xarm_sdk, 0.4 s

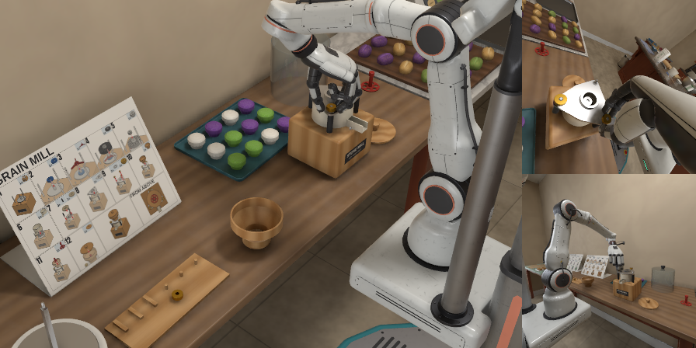R 473 -114 215, -2 1 -100, -63 -78 0, 27, tips 21 42 177, 34 90 178, 9 90 178, -14 57 94, -30 56 84. Base. Camera -419 1211 1275, 50 -59 -63, -76 -65 1
arm.set_servo_cartesian([472.7, -113.8, 215.2, 179.7, 1.0, -39.1])
arm.set_gripper_position(166)
arm.move_thumb(21.0, 42.4, 176.9)
arm.move_index(33.5, 90.4, 178.2)
arm.move_middle(9.1, 90.3, 178.0)
arm.move_ring(-13.8, 57.5, 93.7)
arm.move_little(-30.4, 55.8, 84.1)
base.move(0.0, 0.0, 0.0)

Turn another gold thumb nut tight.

arm.set_servo_cartesian([469.8, -112.8, 215.2, 180.5, 1.0, 9.5])
arm.set_gripper_position(164)
arm.move_thumb(20.6, 42.5, 176.9)
arm.move_index(33.5, 89.4, 178.2)
arm.move_middle(9.1, 90.9, 178.0)
arm.move_little(-30.1, 56.2, 83.7)
base.move(-0.1, 0.1, 0.0)
